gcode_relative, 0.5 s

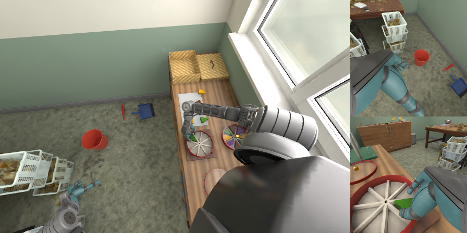R 213 -323 66, -58 8 -81, 13 99 0, 25, tips 15 19 125, 15 74 126, 7 44 74, -10 41 66. L 537 195 230, 9 -58 -81, -81 -52 29, 96, tips 15 12 123, 21 -106 124, 4 -106 125, -13 -107 122. Base. Camera 192 -52 910, 22 -37 -90, -86 -52 0

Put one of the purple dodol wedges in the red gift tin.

T1 G91 G1 X9.5 Y-46.5 Z16.3 A-0.2 B-0.2 C-28.7 S27.1
